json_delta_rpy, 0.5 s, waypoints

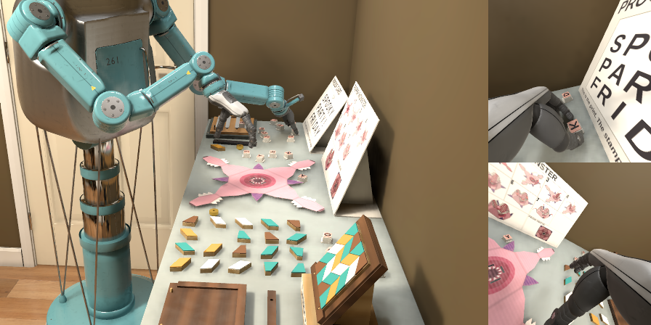R 478 51 197, 0 0 -100, 100 0 0, 96, tips 15 -12 123, 21 106 124, 4 106 125. L 375 692 23, 38 31 -87, 63 -77 0, 18, tips 15 -24 124, 15 -70 126, 7 -44 74. Base. Camera 1230 -1227 733, -45 81 -38, 87 50 3

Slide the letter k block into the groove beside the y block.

{"right": {"position": {"x": -0.1, "y": -0.1, "z": 0.0}}, "left": {"position": {"x": 0.1, "y": 0.2, "z": -5.0}, "rotation": {"roll": 0.0, "pitch": -0.5, "yaw": 0.0}, "grip": 0.00, "thumb": {"thumb_x": 0.8, "thumb_y": -13.3, "thumb_z": -2.2}, "index": {"index_x": 1.4, "index_y": 14.4, "index_z": -2.7}, "middle": {"middle_x": 0.0, "middle_y": 0.0, "middle_z": -2.0}}}
